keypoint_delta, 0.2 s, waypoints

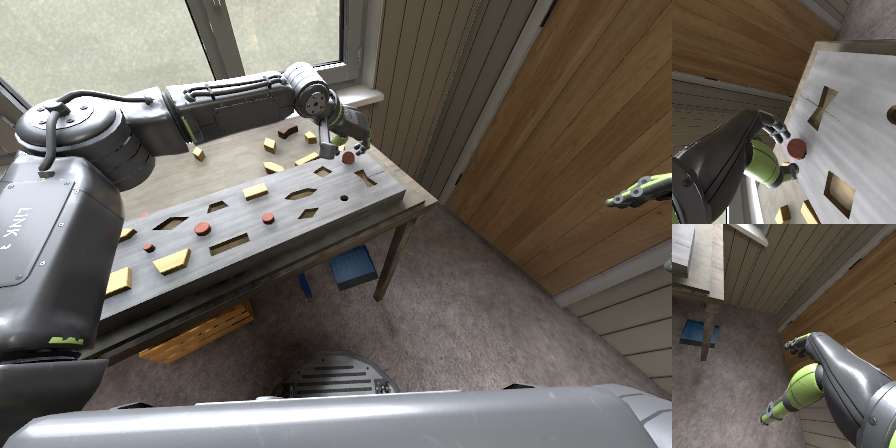R 457 265 201, 0 100 1, 12 -1 99, 96, tips 15 -12 123, 21 106 124, 4 106 125, -13 107 122, -28 104 102. L 30 334 515, -12 88 46, -97 0 -24, 41, tips 15 -19 124, 24 -75 125, 7 -75 125, -10 -40 66, -21 -39 60. Base. Head -2 51. Camera 425, 0 78 63, 100 0 0

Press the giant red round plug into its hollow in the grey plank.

R500500499 L487520472523471561536471531t500500500i500500500m500500500r500500500l500500500 B500500500
